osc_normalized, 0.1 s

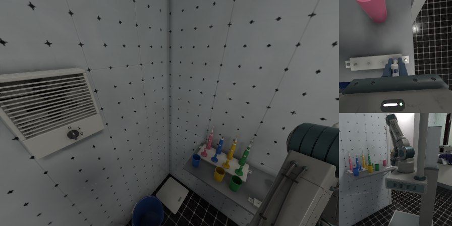R 318 -368 30, 29 -16 -94, -49 -87 0, 14. Base. Camera 13 164 734, 86 13 -48, 15 -99 0

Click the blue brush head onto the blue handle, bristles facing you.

[0.004, 0.008, 0.075, 0.000, 0.000, 0.000, 0.88, 0.000, 0.000, 0.000]
